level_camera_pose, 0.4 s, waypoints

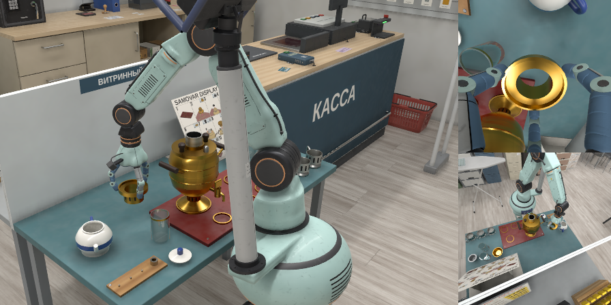R -273 747 1250, -1 100 0, -53 -1 85, 85, tips 0 -51 146, 44 25 147, -43 24 146. Base. Camera 879, 2 44 90, 100 -3 0
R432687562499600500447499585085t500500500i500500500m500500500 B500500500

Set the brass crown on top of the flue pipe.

R441654568499600500447500585070t500520497i474485494m526486494
